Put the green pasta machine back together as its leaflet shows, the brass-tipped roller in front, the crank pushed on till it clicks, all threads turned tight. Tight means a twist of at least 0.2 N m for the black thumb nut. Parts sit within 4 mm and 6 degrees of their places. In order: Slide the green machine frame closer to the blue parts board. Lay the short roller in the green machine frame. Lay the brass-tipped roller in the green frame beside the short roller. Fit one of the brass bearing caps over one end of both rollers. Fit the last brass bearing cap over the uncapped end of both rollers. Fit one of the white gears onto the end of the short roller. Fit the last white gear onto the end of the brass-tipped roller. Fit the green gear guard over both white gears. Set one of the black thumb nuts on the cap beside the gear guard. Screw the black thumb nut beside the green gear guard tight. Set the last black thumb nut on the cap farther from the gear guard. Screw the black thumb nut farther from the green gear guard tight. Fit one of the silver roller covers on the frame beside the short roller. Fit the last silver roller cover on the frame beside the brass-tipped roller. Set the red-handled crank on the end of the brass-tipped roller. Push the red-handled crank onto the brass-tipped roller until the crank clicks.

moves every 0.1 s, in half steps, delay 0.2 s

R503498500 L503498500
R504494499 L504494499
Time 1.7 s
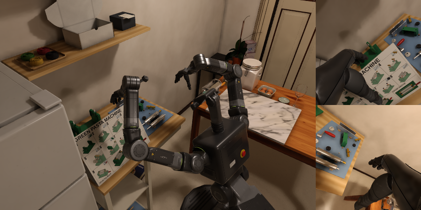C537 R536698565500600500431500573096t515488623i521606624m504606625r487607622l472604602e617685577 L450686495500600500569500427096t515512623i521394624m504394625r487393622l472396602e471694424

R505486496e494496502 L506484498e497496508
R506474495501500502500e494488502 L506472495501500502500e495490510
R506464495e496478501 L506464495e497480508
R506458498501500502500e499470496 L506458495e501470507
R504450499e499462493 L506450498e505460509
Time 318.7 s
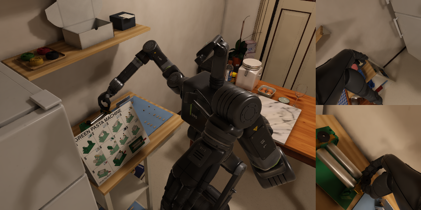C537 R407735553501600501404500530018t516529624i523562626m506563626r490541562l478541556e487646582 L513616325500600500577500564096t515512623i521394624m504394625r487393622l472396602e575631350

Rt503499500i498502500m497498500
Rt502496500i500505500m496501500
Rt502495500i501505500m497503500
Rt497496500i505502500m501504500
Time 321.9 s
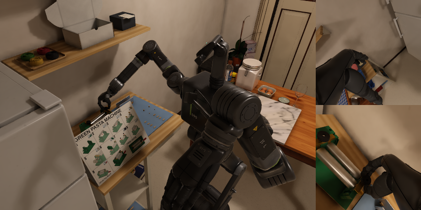C537 R407735553501600501405501530016t508530624i530557625m512566625r490541562l478541556e487646582 L513616325500600500577500564096t515512623i521394624m504394625r487393622l472396602e575631350

Rt508510498i496498499m497492498
Rt508510497i495498498m496491497
Rt508511497i495498498m495491497
Rt508511496i495497498m495491497
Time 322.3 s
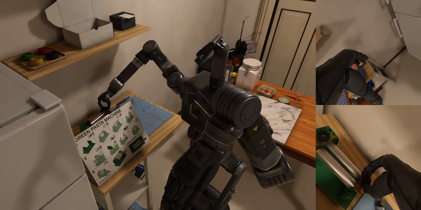C537 R407735553501600501404500530017t511530625i527559626m511565626r490541562l478541556e487646582 L513616325500600500577500564096t515512623i521394624m504394625r487393622l472396602e575631350

Rt507512497i495496499m495490498
Ri495496499
Rt504513497m498491498
Rt503499500i498502500m497499500
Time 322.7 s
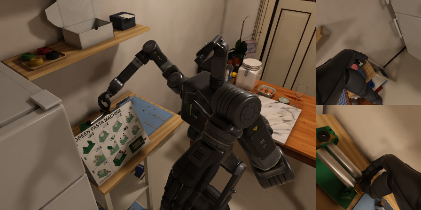C537 R407735553501600501404500530018t518529624i521563626m504562626r490541562l478541556e487646582 L513616325500600500577500564096t515512623i521394624m504394625r487393622l472396602e575631350

Rt503496500i500505500m496502500
Rt501495500i502504500
Rt496496500i505501500m502505500
Rt490497500i509497500m508506500
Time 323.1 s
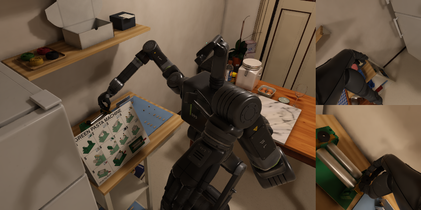C537 R407735553501600501404500530022t522527624i519567626m499562626r490541562l478541556e487646582 L513616325500600500577500564096t515512623i521394624m504394625r487393622l472396602e575631350

Rt487499500i511493500m511506500
Rt489502499i508493499m510503499
Rt495506499i502493499m506499499
Rt501511499i497493499m501494499
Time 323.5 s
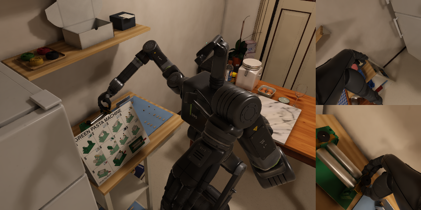C537 R407735553501600501405501530027t511524624i531564626m508568626r490541562l478541556e487646582 L513616325500600500577500564096t515512623i521394624m504394625r487393622l472396602e575631350

Rt504514498i494492498m499491498
Rt506511499i496495499m498491498
Rt506510498i497497499
Rt507510498i497497499m497492498
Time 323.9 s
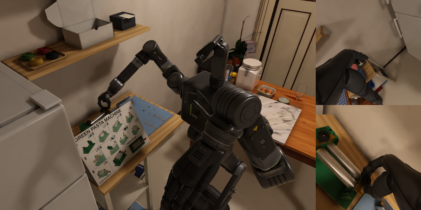C537 R407735553501600501404500530016t508530624i529557625m512566626r490541562l478541556e487646582 L513616325500600500577500564096t515512623i521394624m504394625r487393622l472396602e575631350

Rt507510498i496498499m496492498
Rt508510497i495498498m495491497
Rt508511497i494498498m495491497
Rt508512496i494497498m495490497
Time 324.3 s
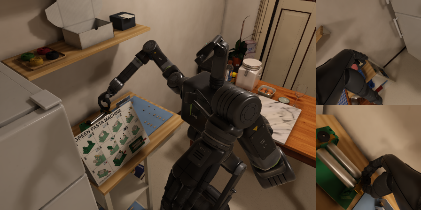C537 R407735553501600501404500530017t512530625i527559626m510565626r490541562l478541556e487646582 L513616325500600500577500564096t515512623i521394624m504394625r487393622l472396602e575631350

Ri495496499m496490498
Rt505512497i496495499
Rt503500500i498501500m498498500
Rt502497500i500504499m497501499
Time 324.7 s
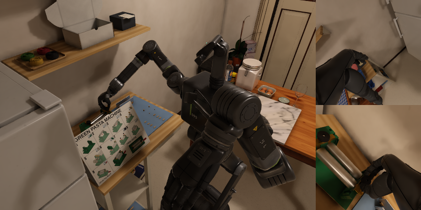C537 R407735553501600501404501530018t519530624i520564626m503561626r490541562l478541556e487646582 L513616325500600500577500564096t515512623i521394624m504394625r487393622l472396602e575631350

Rt502496500i501505499m496502499
Rt498496500i503503500m499504500
Rt493496500i507499500m505506500
Rt488498500i510494500m510506500
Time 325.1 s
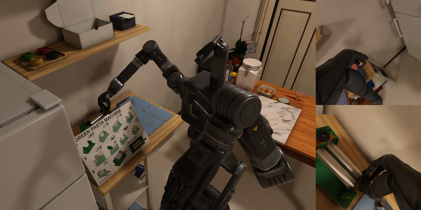C537 R407735553501600501405500530024t522526624i520568625m499562625r490541562l478541556e487646582 L513616325500600500577500564096t515512623i521394624m504394625r487393622l472396602e575631350

Rt487500500i510492500m511505500
Rt492504500i505493500m508501500
Rt498509499i499493499m503496499
Rt503514498i495492499m500492499
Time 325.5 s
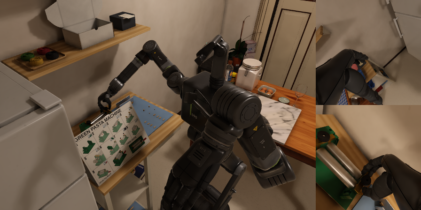C537 R407735553501600501405500530026t509524624i532562626m510569626r490541562l478541556e487646582 L513616325500600500577500564096t515512623i521394624m504394625r487393622l472396602e575631350

Rt504513498i495493499m498491499
Rt507510498i496496499m498492498
Ri496497499
Rt508510497i496498498m497492497
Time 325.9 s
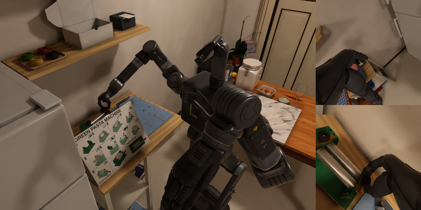C537 R407735553501600501404500530016t508530624i529557626m512566626r490541562l478541556e487646582 L513616325500600500577500564096t515512623i521394624m504394625r487393622l472396602e575631350

Rt508510497i495498498m495492497
Rt508511497i495498498m494491498
Rt508512497i495497498m495491498
Ri495496499m496490498
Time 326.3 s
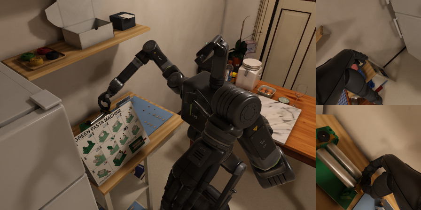C537 R407735553501600501404500530018t513529624i525561625m509564625r490541562l478541556e487646582 L513616325500600500577500564096t515512623i521394624m504394625r487393622l472396602e575631350

Rt505513497i495496499
Rm499491497
Rt503498500i499503500m497500500
Rt502495500i501505500m496502500
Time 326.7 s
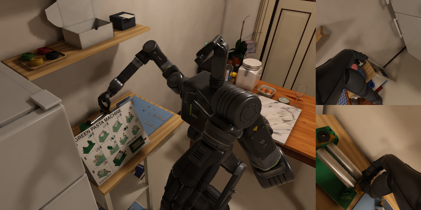C537 R407735553501600501404500530018t520530624i519564626m503561626r490541562l478541556e487646582 L513616325500600500577500564096t515512623i521394624m504394625r487393622l472396602e575631350

Rt500495500i502504500m497503500
Rt495496500i506501500m502505500
Rt490498500i510496500m508506500
Rt487500500i511493500m512506500
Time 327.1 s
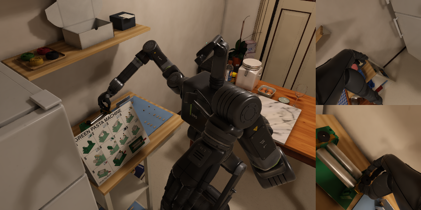C537 R407735553501600501405500530025t521525625i520569626m499563626r490541562l478541556e487646582 L513616325500600500577500564096t515512623i521394624m504394625r487393622l472396602e575631350

Rt490502499i507492499m510503499
Rt496507499i501493499m505498499
Rt502512499i496493499m501493499
Rt504514498i494492499m499491499
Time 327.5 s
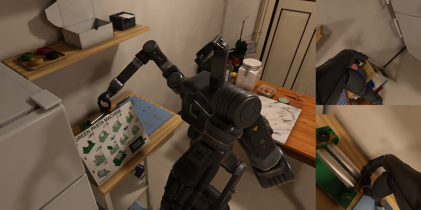C537 R407735553501600501405501530024t508525624i532561626m512569625r490541562l478541556e487646582 L513616325500600500577500564096t515512623i521394624m504394625r487393622l472396602e575631350

Rt506510498i496495499m498492498
Rt507510498i497497499m498492498
Ri496497499m497492498
Rt508510497i495498498m496492497
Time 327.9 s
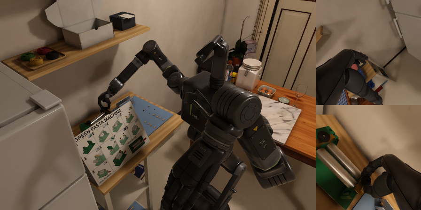C537 R407735553501600501404500530016t509530624i529557626m512566626r490541562l478541556e487646582 L513616325500600500577500564096t515512623i521394624m504394625r487393622l472396602e575631350

Rt508511497i495498498m495491498
Rt508511497i495497498m495491498
Rt507512497i495497498m495490498
Ri495496498
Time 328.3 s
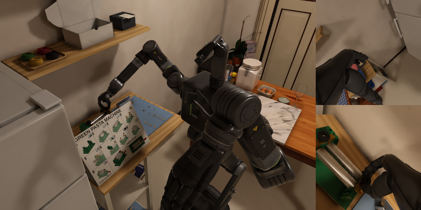C537 R407735553501600501404500530018t514529624i525561626m508564626r490541562l478541556e487646582 L513616325500600500577500564096t515512623i521394624m504394625r487393622l472396602e575631350

Rt505513496i496495498m498491497
Rt503500500i498502500m497499500
Rt502496500i500504500m496501500
Rt501495500i501504500m496503500
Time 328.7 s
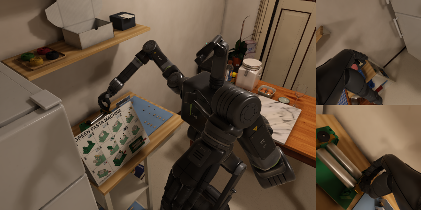C537 R407735553501600501404501530018t521530624i519564626m503560626r490541562l478541556e487646582 L513616325500600500577500564096t515512623i521394624m504394625r487393622l472396602e575631350

Rt497496500i504502500m500504500
Rt492497500i508498500m506506500
Rt487499500i511494500m511506500
Rt488501500i510493500m511505500
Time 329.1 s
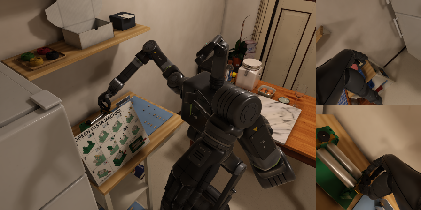C537 R407735553501600501405500530026t520525624i522568626m500564626r490541562l478541556e487646582 L513616325500600500577500564096t515512623i521394624m504394625r487393622l472396602e575631350

Rt493505499i504493499m507500499
Rt500510499i498493499m502495499
Rt504514498i494492498m499491498
Rt507511498i495494499m498491498
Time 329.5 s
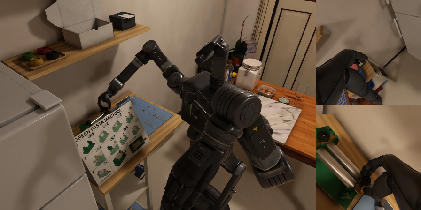C537 R407735553501600501405501530022t507527624i532560625m512568626r490541562l478541556e487646582 L513616325500600500577500564096t515512623i521394624m504394625r487393622l472396602e575631350

Ri496496499
Rt507510498i496497499m498492498
Rt507510498i496498499m497492498
Rt508511497i495498498m495492497
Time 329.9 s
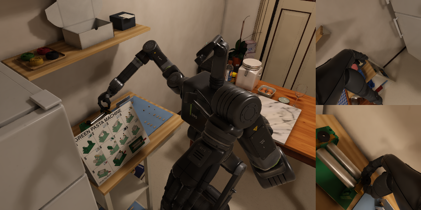C537 R407735553501600501404500530016t509530624i528558625m512565626r490541562l478541556e487646582 L513616325500600500577500564096t515512623i521394624m504394625r487393622l472396602e575631350

Rt508511497i495498498m495491498
Rt508512496i495497498m495491497
Rt507512497i495496499m496490498
Ri495495499
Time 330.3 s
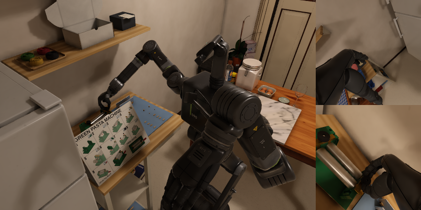C537 R407735553501600501404500530018t515529624i524562625m507563626r490541562l478541556e487646582 L513616325500600500577500564096t515512623i521394624m504394625r487393622l472396602e575631350

Rt503500500i497501500m498498500
Rt502498500i500503500m497501500
Rt502496500i501505500m496502500
Rt500496500i503503500m498503500
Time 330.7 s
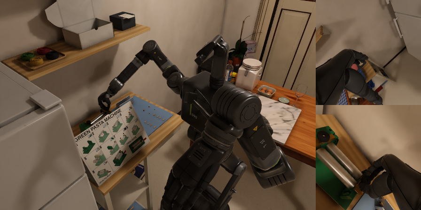C537 R407735553501600501404500530019t520528625i519565626m502561626r490541562l478541556e487646582 L513616325500600500577500564096t515512623i521394624m504394625r487393622l472396602e575631350

Rt494496500i507500500m504505500
Rt489498500i510495500m509507500
Rt487501500i510492500m512506500
Rt491503499i506493499m509502499
